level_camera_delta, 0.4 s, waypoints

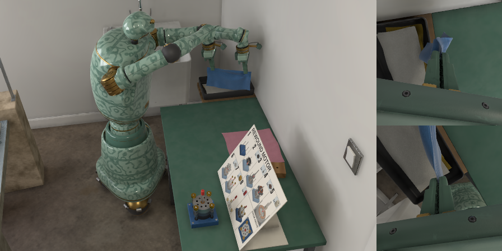R 108 1150 1901, 16 99 -4, -21 0 -98, 2. L 284 1151 1862, 17 98 -4, -22 0 -98, 2. Base. Camera 1335, -2 63 77, 100 2 0

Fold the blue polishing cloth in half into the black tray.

R500500500500500500502 L500500500500500500502 B500500500
